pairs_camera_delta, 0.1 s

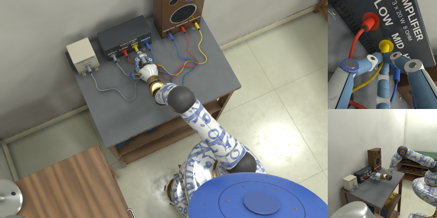R -113 -250 1661, -42 -79 45, 74 -58 -33, 0, tips 0 -8 147, 7 5 148, -5 5 148. Base. Camera 1570, 0 -29 -96

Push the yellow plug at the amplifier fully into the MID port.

position x=-6 y=-13 z=+4 rotation rx=+0.2 ry=+0.0 rz=+0.0 grip=+1 thumb thumb_x=+0 thumb_y=+9 thumb_z=-4 index index_x=-11 index_y=-7 index_z=-6 middle middle_x=+10 middle_y=-8 middle_z=-6 | base forward=+0 left=+0 turn_left=+0.0
